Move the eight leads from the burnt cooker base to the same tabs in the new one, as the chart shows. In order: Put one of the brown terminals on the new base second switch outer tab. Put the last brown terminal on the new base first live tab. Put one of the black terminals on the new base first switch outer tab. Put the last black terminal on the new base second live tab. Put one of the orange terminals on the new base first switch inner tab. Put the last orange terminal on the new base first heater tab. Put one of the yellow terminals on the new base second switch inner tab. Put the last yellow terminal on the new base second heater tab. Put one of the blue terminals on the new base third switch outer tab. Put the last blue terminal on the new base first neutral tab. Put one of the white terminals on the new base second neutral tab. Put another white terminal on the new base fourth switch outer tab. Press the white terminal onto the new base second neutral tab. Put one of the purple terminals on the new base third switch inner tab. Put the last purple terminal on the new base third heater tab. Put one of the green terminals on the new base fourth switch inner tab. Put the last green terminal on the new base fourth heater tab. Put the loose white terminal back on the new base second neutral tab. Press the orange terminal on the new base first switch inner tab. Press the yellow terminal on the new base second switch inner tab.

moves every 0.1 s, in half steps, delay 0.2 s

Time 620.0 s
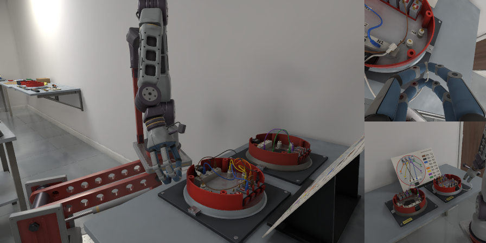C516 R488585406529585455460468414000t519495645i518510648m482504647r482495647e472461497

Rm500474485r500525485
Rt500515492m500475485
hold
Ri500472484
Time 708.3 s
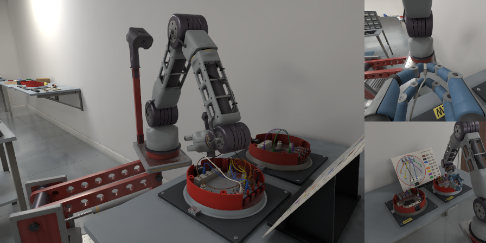C516 R506578453464537586592500538001t519492646i518509647m482505647r482494647e502484455

Ri501471483
Ri501471483
hold
R502498500t499522488i501469481m500467478r500533479
R505492493491500497500t499523487i501467479m500465476r500534477
R507482484483500495500t500523486i501466478r500535476
R510472476476500490500
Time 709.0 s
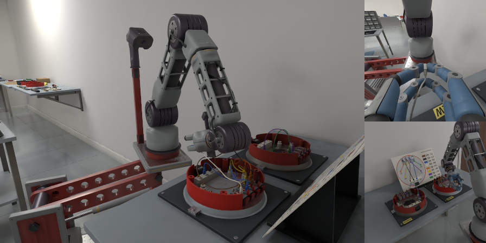C516 R507577452465539585592500538000t518493646i518508646m482505647r482495647e501483457

R513468469469500487500
R513464469467500485500
R513464469467500485500
R513464469465500488500
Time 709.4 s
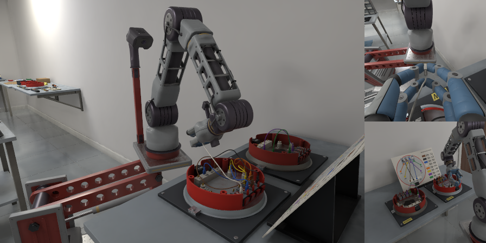C516 R510571446469559574592500538000t518493646i518509646m482505647r482495647e497475466

R511464470465502488500
R509468472468506489500
R506474475468510491500
R502480475468514493500
